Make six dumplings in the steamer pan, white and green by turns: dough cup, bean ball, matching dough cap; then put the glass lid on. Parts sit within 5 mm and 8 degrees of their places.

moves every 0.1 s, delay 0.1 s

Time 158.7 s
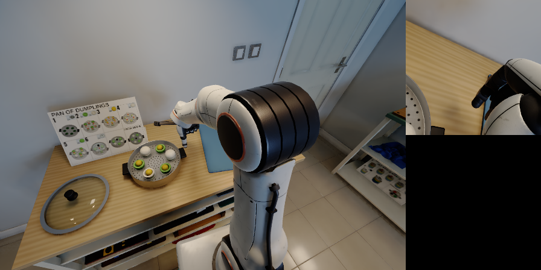C544 R479656399500600500496500600048t521519676i521614678m509561606r486557594l469555584e521536286

R551499507500497500500
R548499507500497499500
R546499507500497499500
R543499506500497499500
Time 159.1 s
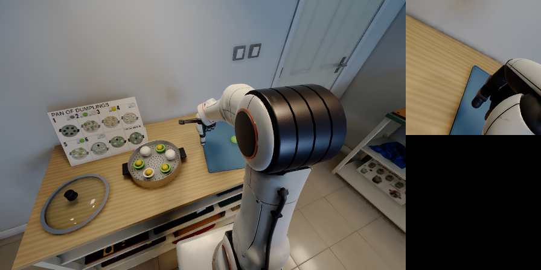C544 R501656403500600500491500600048t521519676i521614678m509561606r486557594l469555584e526536285

R544499506501497499500
R545499506501497500500
R547500506500497500500
R550500507500497499500
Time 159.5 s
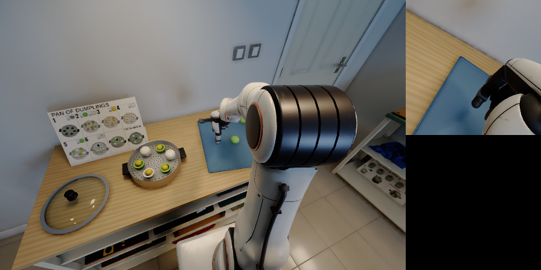C544 R520656406500600500487500599048t521519676i521614678m509561606r486557594l469555584e530536287

R553500508500496499500
R554499507500496499500
R554500507501497499500
R554501508501497500500
